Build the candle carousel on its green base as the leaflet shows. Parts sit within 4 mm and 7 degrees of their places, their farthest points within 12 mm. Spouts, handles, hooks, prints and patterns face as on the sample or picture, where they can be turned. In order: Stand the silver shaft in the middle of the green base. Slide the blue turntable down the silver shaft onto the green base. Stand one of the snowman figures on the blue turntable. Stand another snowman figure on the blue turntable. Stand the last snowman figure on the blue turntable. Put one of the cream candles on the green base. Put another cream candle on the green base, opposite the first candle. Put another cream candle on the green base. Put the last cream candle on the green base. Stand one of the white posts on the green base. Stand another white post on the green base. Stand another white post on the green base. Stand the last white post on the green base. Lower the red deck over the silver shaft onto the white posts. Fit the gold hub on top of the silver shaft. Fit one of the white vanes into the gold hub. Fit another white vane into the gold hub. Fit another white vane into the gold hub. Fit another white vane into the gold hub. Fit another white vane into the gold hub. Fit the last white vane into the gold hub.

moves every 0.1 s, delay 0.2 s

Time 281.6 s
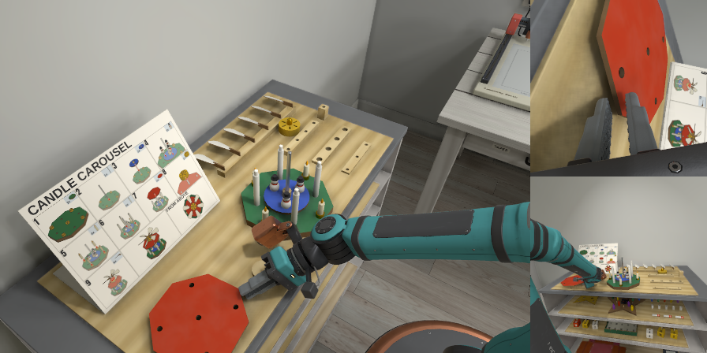C544 R492702364417549473453413485015

R492500496500500501500
R494500497
R497500498500500501485
R498500499
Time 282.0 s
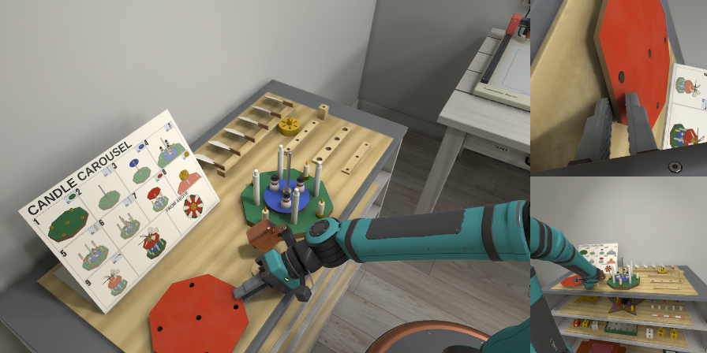C544 R489703363417549473453413485015

hold
hold
R501499500
R501494500500501501500
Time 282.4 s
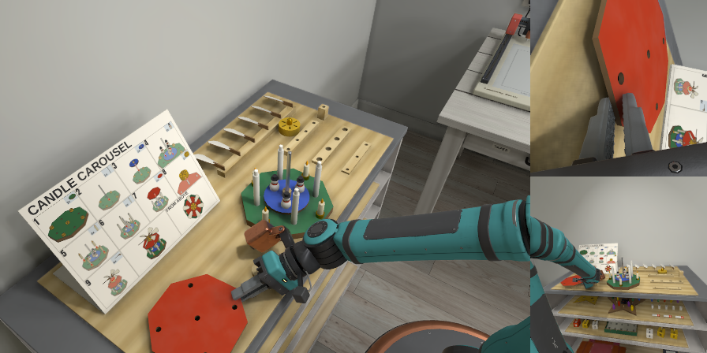C544 R488703363416548473455412485010

R501488500499501504500
R501481500498501508500
R501476500496500511500
R502472500496500513500
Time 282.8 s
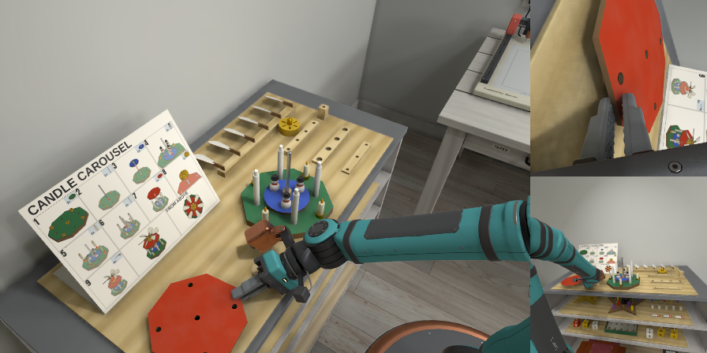C544 R488702363415546473456411486010

R502469500495500514500
R502466500496500514500
R502464500496500513500
R502457502497500510500
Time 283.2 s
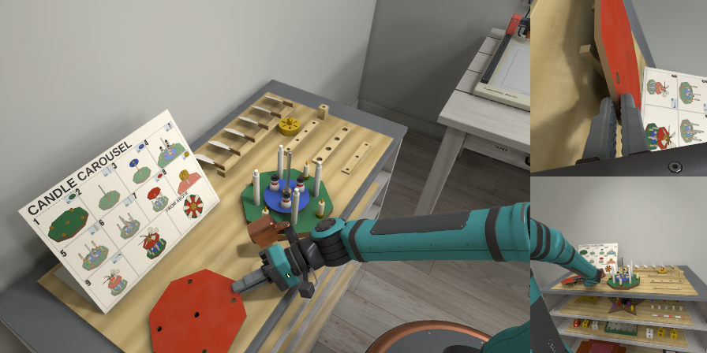C544 R488694363410533472468406490006

R505448505
R511438514499501504500
R519434524499501503500
R528436539499502504500
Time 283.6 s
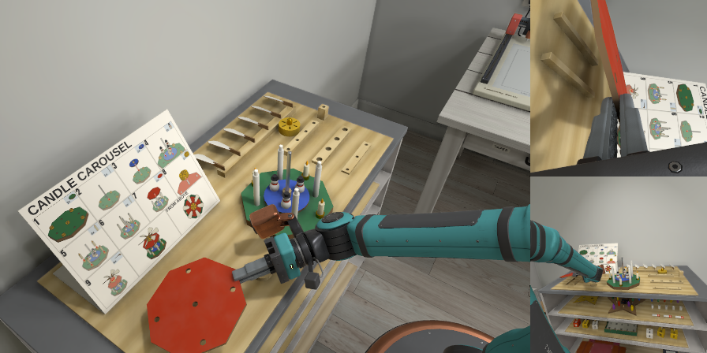C544 R488682364407522471479402493005

R535445550498502505500
R541456559498503505500
R544466564498503505500
R545474568498503506500
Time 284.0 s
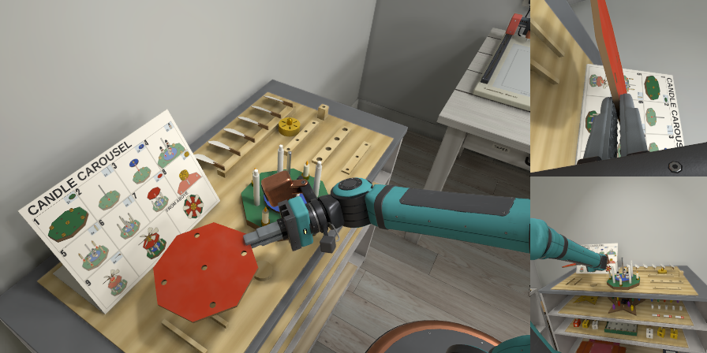C544 R495662374406519471482402494005

R545481571498503506500
R545487573498503506500
R545491574499503506500
R545494574499503506500
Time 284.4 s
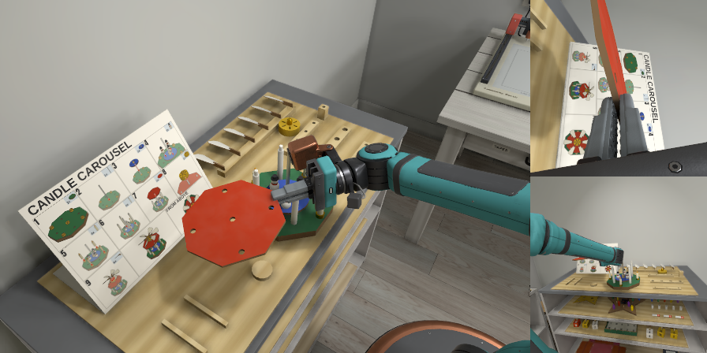C544 R509653394404513474487401497005

R544496574499504506500
R543499574498504506500
R542501573498503506500
R538505567499502506500
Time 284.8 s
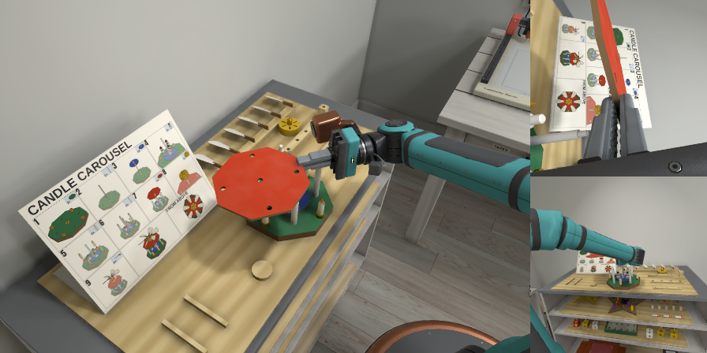C544 R523651417403508477493400498005

R532508558499502505500
R522512539
R512513522
R505511509500501502500
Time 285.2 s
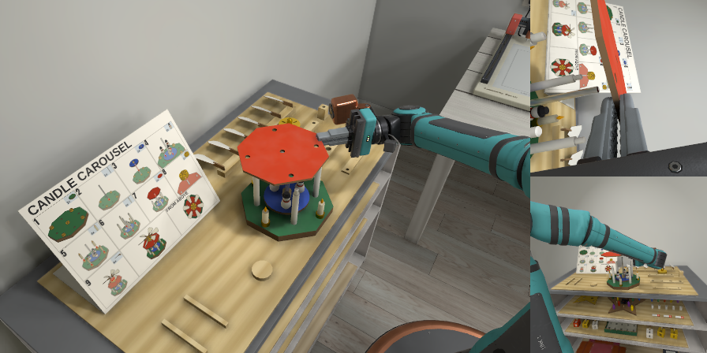C544 R535652439402502479498400500005

hold
hold
hold
hold
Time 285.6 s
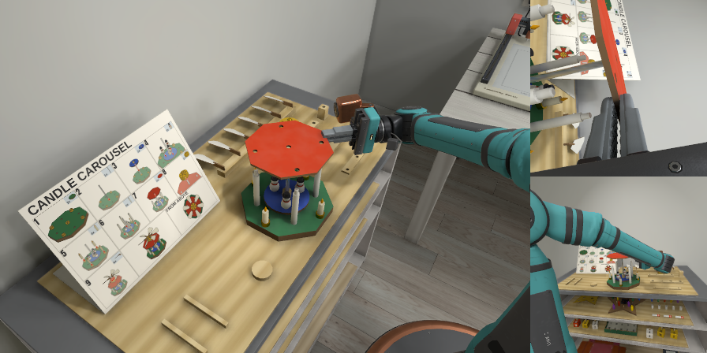C544 R539656445402500480500400500005

R501502499
R502505499
R502506499
R501506499
R501508499
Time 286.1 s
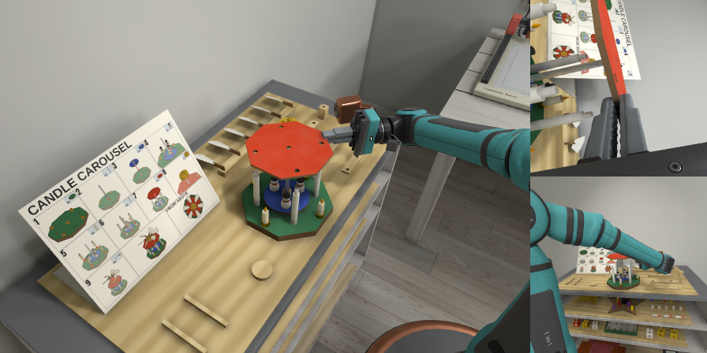C544 R539657445402500481500400500005

R500510499
R500508499
hold
hold
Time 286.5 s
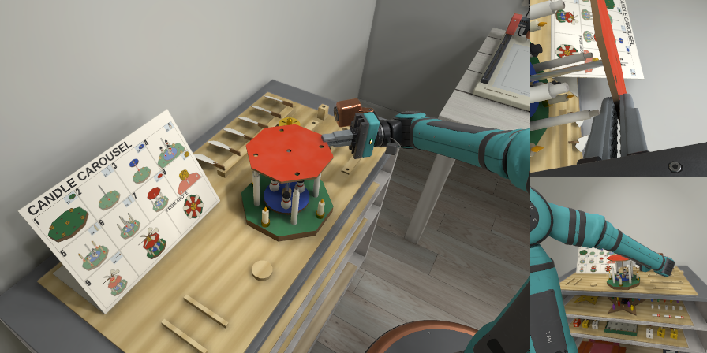C544 R539660445402500481500400500005

R501499498
hold
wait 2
R501505498
R501512497
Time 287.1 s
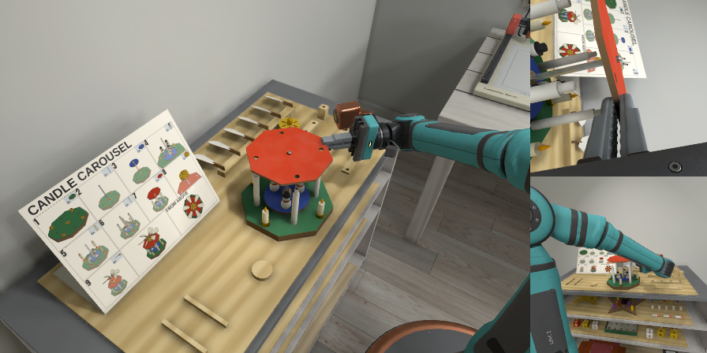C544 R539661445402500481500400500005

R501519497499500501500
R501522497
R500519498
R500515498
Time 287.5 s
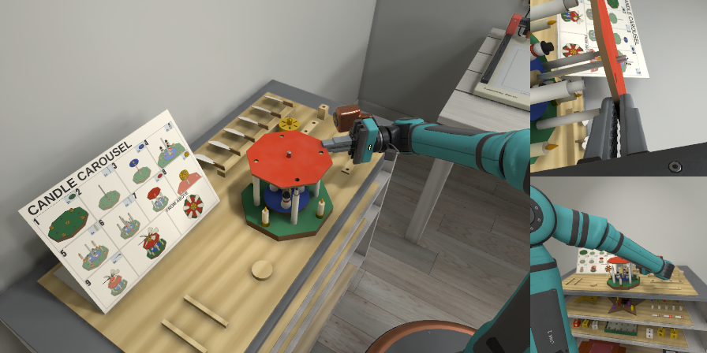C544 R539664445402500481500400500005

R500510499
R500508499
R501506499501500499500
R501507499501500498500
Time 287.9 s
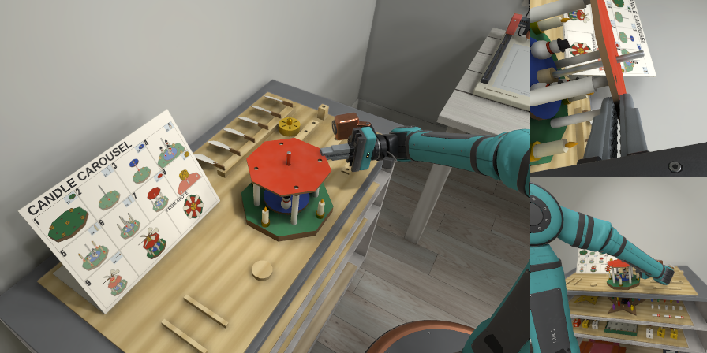C544 R539670444402499481500400501005

R501506499501500497500
R501505499501500496500
R501503499502500495500
R501502499502500494500
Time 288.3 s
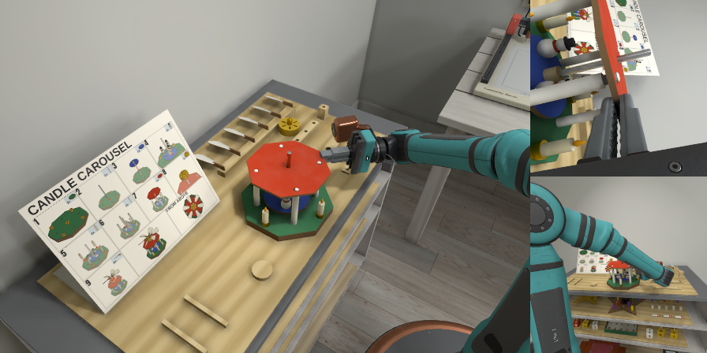C544 R539672444402500481500400501005

hold
hold
hold
hold
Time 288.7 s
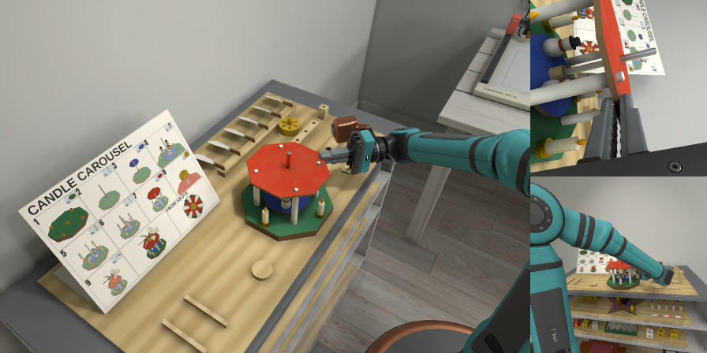C544 R539673444402504480496400500005

R502500499501500501500
R503500499501500503500
R503500499501500504500
R503499499501500502513
hold
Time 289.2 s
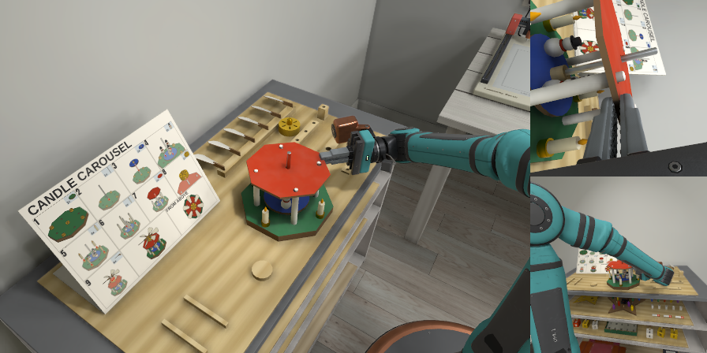C544 R539674444402503481497400500005

hold
hold
R501499499
R508499500
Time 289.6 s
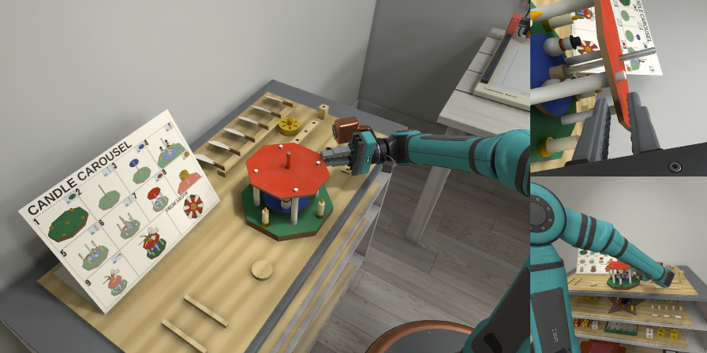C544 R540674444402501481499400500018

R515498501
R521494503501499497500
R521488502502497492522
R511478500504494484500
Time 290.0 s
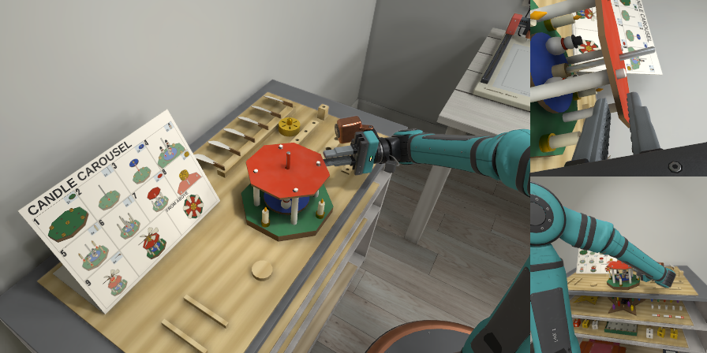C544 R542674445402501481499400500018

R499470497506492476500
R485466493509489469500
R476466490512488464500
R471469489514487461500
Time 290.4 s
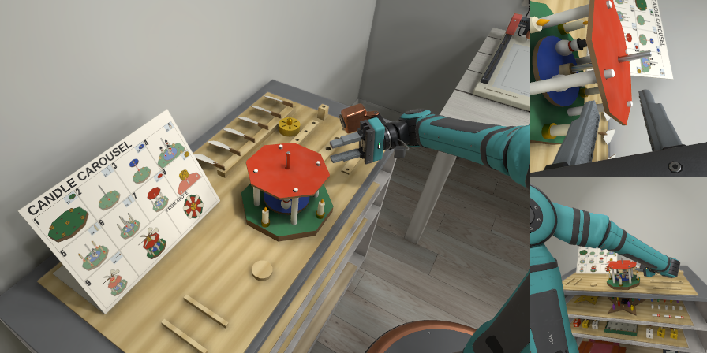C544 R545667445405519475482402495040

R469473488516486460500
R469478488518486460500
R469483487520486461500
R470488487522486462500
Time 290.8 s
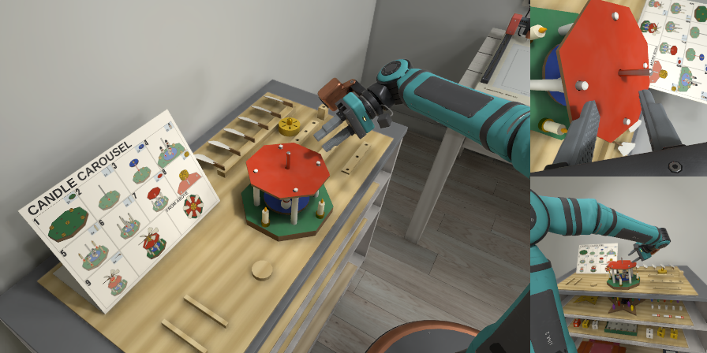C544 R536658442426559468445420477040

R471493487523486462500
R472498488524486464500
R474502488524487466500
R478506490522488471500
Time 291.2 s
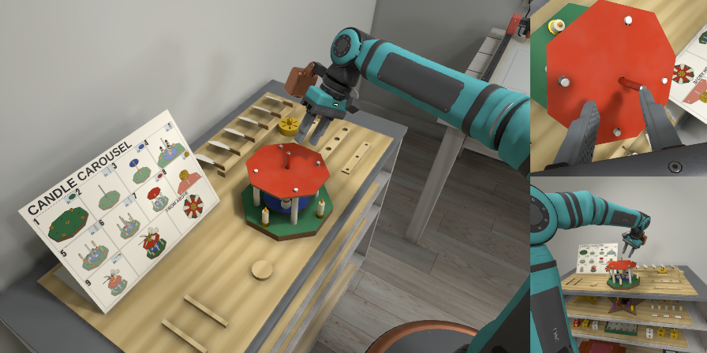C544 R526655438463590476424456452040

R483512491519490477500
R489523494513493485500
R495533496
R499536498
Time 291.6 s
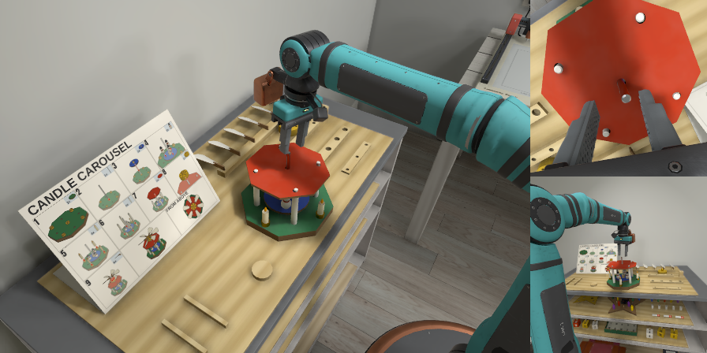C544 R519658435495600496423494436040

R501532499501500499500
R501524499
R501517499
R500512499
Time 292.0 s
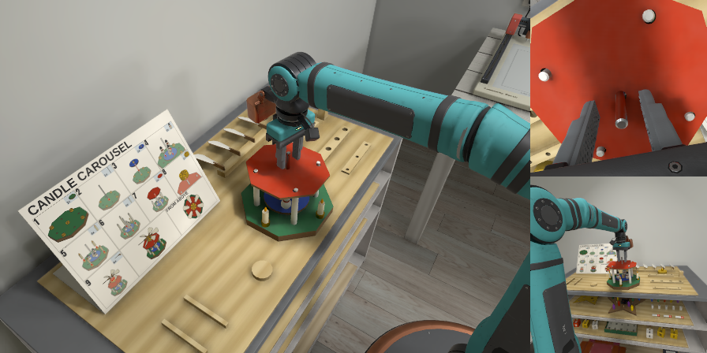C544 R518669435500600500425500434040

R501509499
hold
hold
R501502500
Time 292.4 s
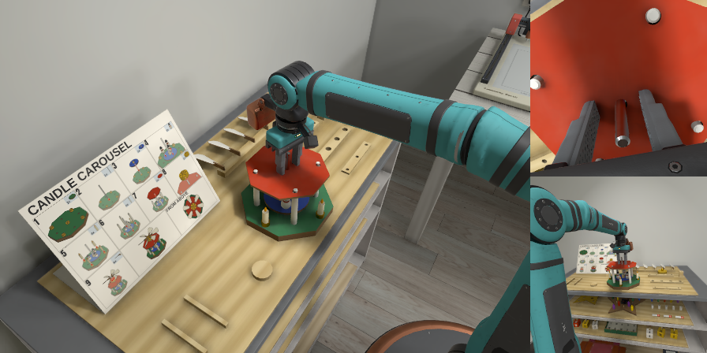C544 R518673434500600500425500434041

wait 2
R501493500
R501482500
R501465500
R501454500
R498459507
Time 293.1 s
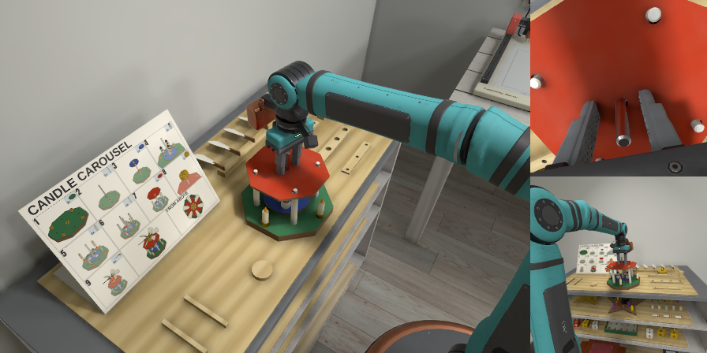C544 R518672435500600500425500434040

R495474518
R492495539
R491512558
R495523573
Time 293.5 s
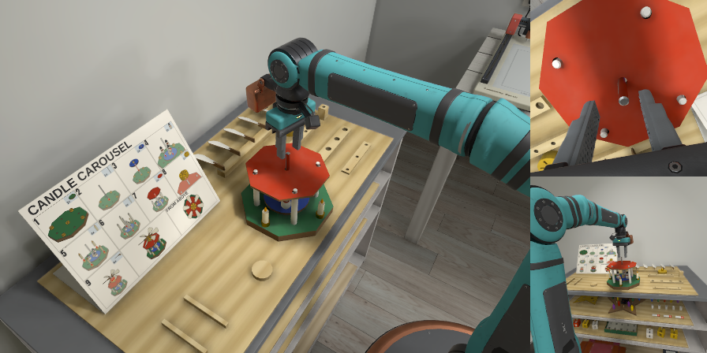C544 R518659436500600500425500434040

R500528580
R506529583
R511528584
R514529584
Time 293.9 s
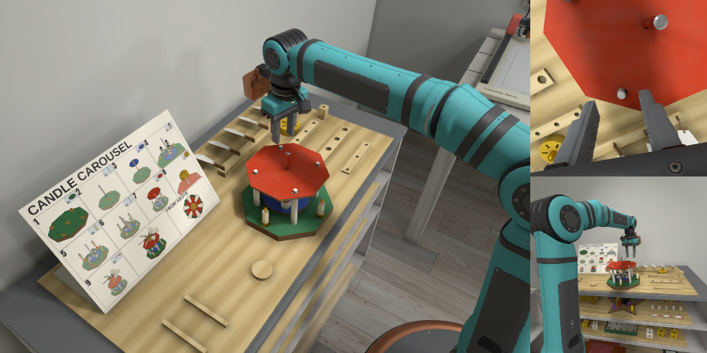C544 R515665457500600500425500434040

R516529584
R516530583
R516530582
R513532578
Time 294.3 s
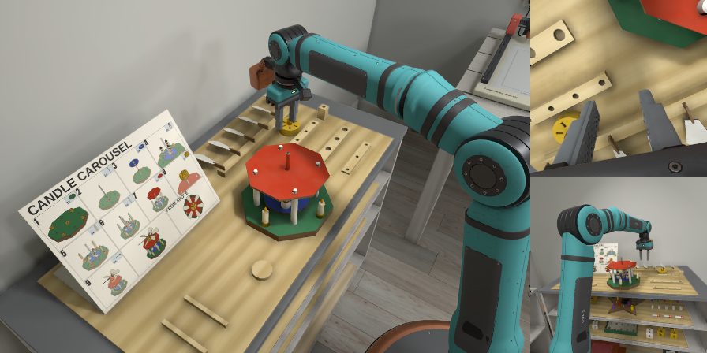C544 R519674483500600499425499434040

R510533571
R506530554
R503525535
R501515516
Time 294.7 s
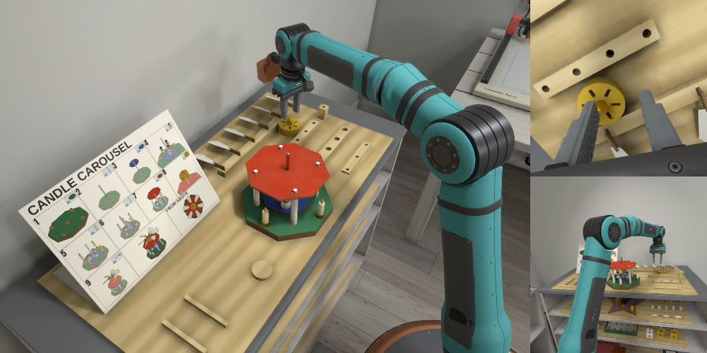C544 R523684509500600499425499434040

hold
hold
hold
hold
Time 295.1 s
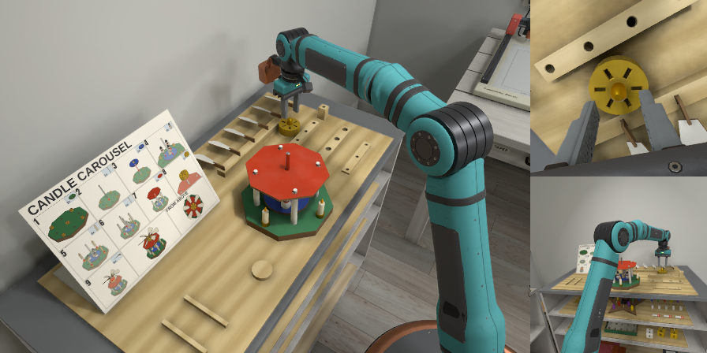C544 R524691518500600500425500434040

hold
R500505499
R500512499
R500521499
R500524499
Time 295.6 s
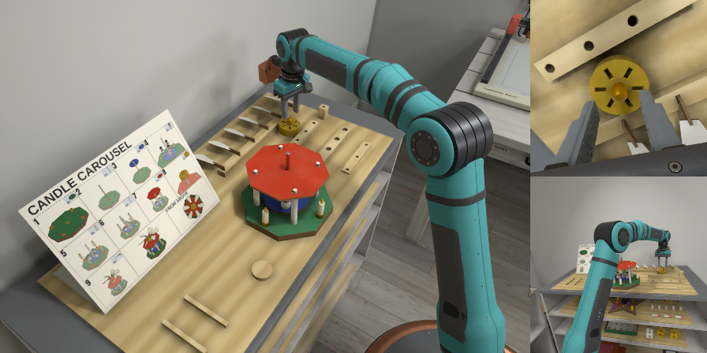C544 R524692518500600500425500434040

R500519499
hold
R501503499
R501500499500500500460
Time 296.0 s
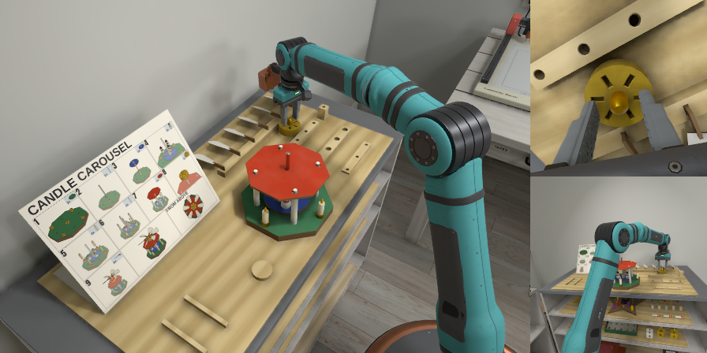C544 R524699518500600500425500434040

hold
hold
R500498499
R500496499
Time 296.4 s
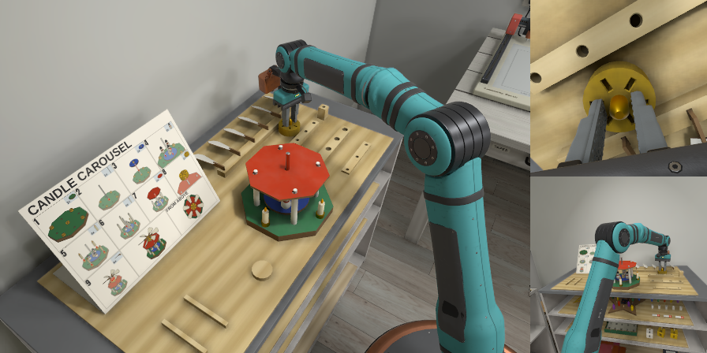C544 R524700518500600500425500434017

R500488498
R500477495
R500459484
R500445469
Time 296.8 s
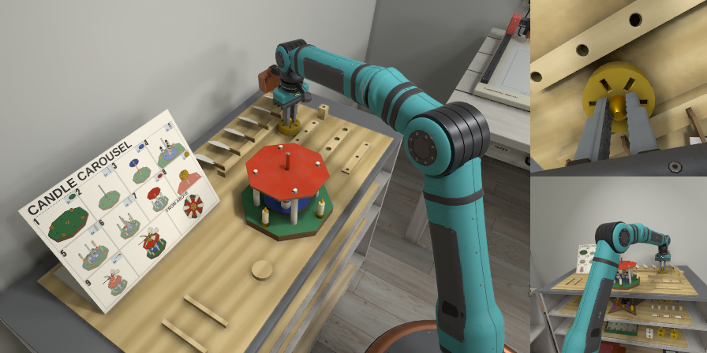C544 R524699518500600500425500434016

R499438450
R498438435500501500500
R496442426500502500500
R496445422
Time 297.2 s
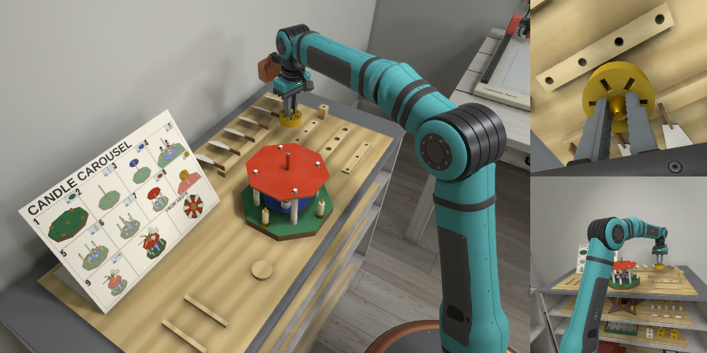C544 R523683508500600500425500434016

R495448420500502500500
R495449419500502500500
R494451418500502500500
R494453417499502500500
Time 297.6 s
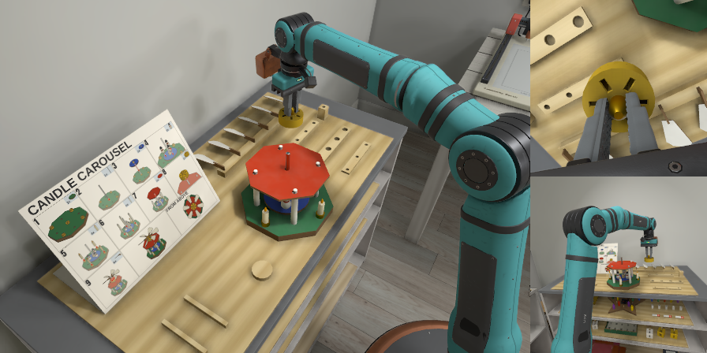C544 R522666484500600500423500436016

R494457415499502500500
R494463414499502500500
R495475417500502500500
R496487425500502500500
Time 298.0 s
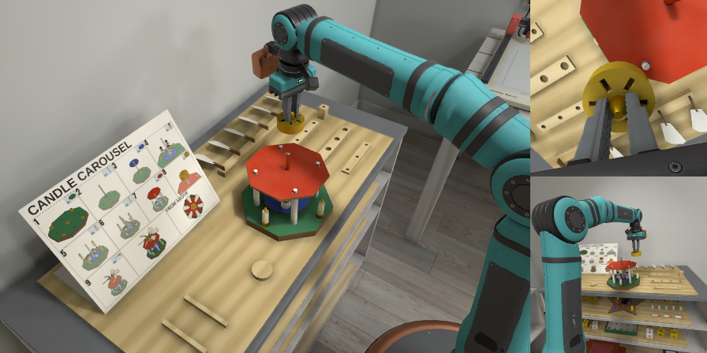C544 R520652458500600500422500438016

R498501446
R499510468
R499511486
hold
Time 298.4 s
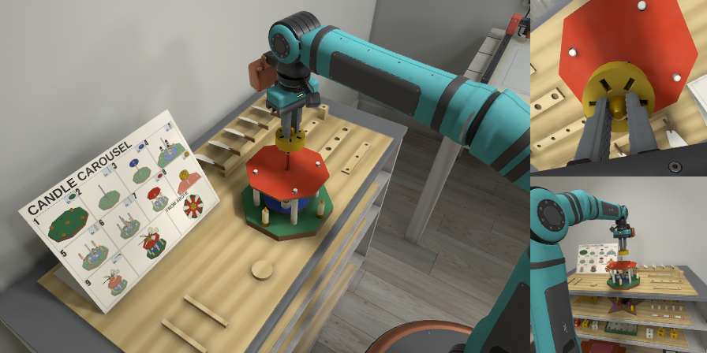C544 R518648436500600501421501439016

hold
hold
hold
R500499498
R498499497
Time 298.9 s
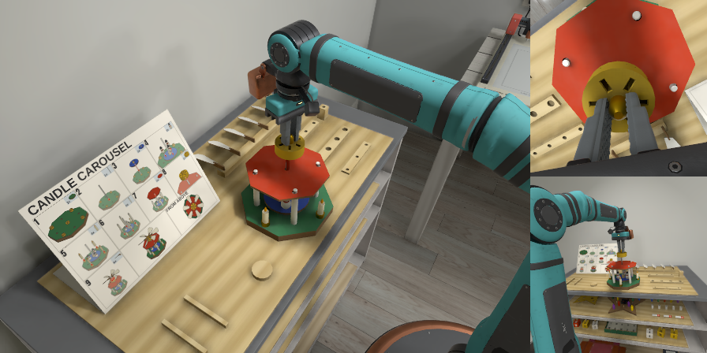C544 R518651435500600500421500439016

R498499496
hold
R499499498
R500501498
R500503499
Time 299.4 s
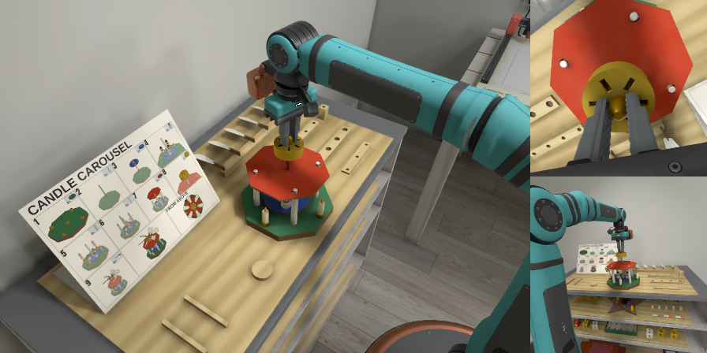C544 R517651434500600500421501439016

R501505499
R501506499
R501506499
R501507499
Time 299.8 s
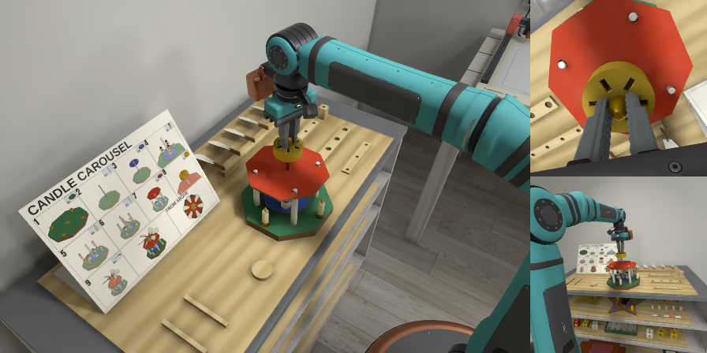C544 R517652434500600500421500439016

R501507500
R502508500
R502509500
R502509500
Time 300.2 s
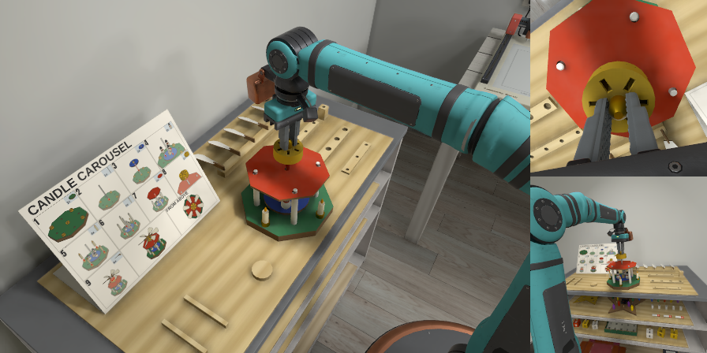C544 R517654434500600500421500439016

R502508500
R502508500
R502508500
R502508500
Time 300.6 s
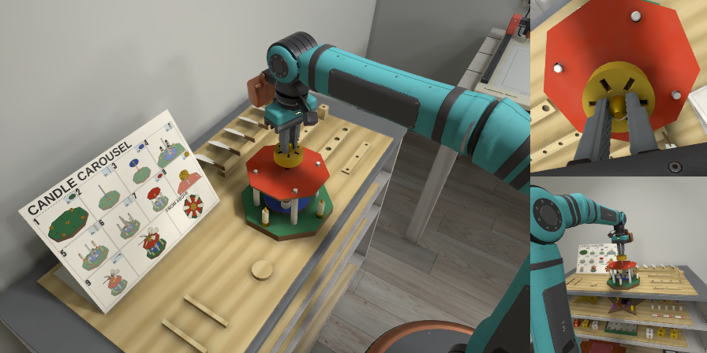C544 R518657434500600500421500439016

R502508500
hold
R502504500
hold
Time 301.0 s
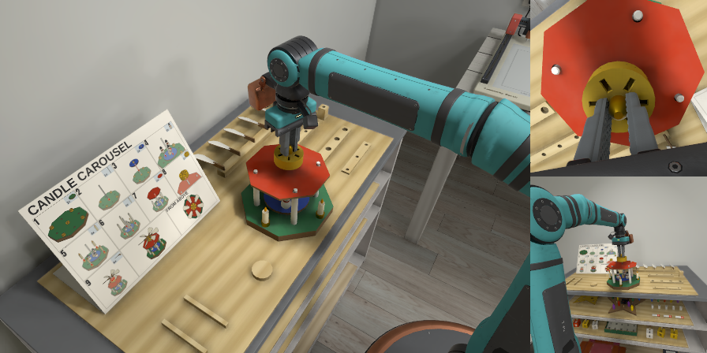C544 R518659434500600500421500439016

hold
R501501500
R501499500500501500520
hold
R501498499
R501497499500500500500
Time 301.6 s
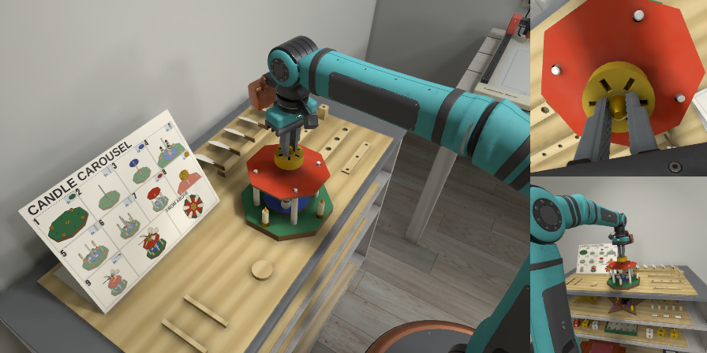C544 R518659434500600500421500439024

R501496499
R501490499
R500484500
R496480503500499500500
